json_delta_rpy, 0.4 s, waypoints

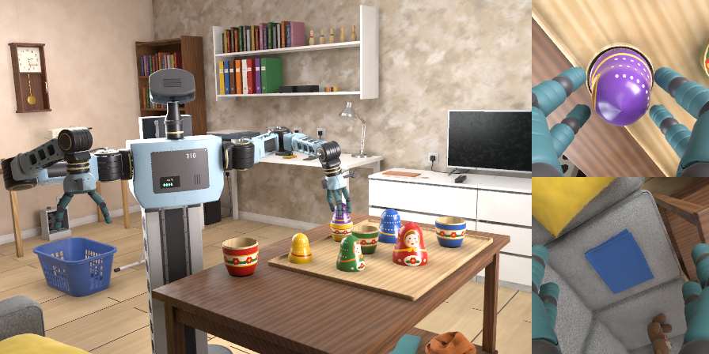R 391 -338 995, 0 0 -100, 0 100 0, 112, tips 19 -66 131, 19 66 131, -19 66 131, -19 -66 131. L 215 565 885, 3 19 -98, 99 -15 0, 54, tips 19 35 131, 19 -35 131, -19 -35 131, -19 35 132. Base. Camera 1888 -380 1339, -92 36 -17, 37 93 -3

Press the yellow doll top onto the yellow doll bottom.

{"right": {"position": {"x": 0.1, "y": 0.2, "z": 0.0}, "rotation": {"roll": 0.0, "pitch": -0.1, "yaw": 0.0}}, "left": {"position": {"x": 8.4, "y": -12.1, "z": 33.7}, "rotation": {"roll": -0.7, "pitch": -0.2, "yaw": 0.0}, "grip": 0.49, "thumb": {"thumb_x": 0.0, "thumb_y": 1.4, "thumb_z": 0.0}, "index": {"index_x": 0.0, "index_y": -1.4, "index_z": 0.1}, "middle": {"middle_x": 0.0, "middle_y": -1.5, "middle_z": 0.1}, "ring": {"ring_x": 0.0, "ring_y": 1.4, "ring_z": 0.1}}, "base": {"forward": -0.1, "left": 0.1, "turn_left": 0.0}}
